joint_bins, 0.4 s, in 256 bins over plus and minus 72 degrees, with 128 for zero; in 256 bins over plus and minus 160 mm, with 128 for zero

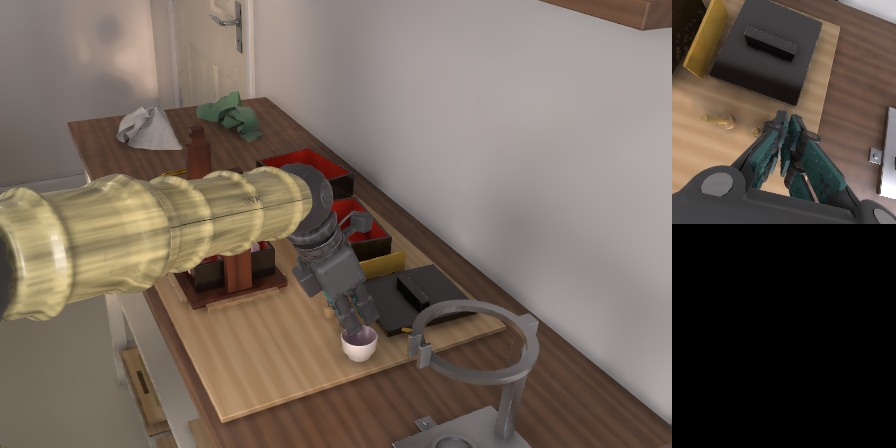R joints 134 45 46 112 -85 -52 48, 774 -208 920, 41 10 -90, 23 -97 0, 4. Torso joints 476. Base. Camera 524 -967 1517, 23 84 -49, 97 -25 4

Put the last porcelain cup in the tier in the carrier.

130 128 128 128 130 127 127 0 128 128 128 128
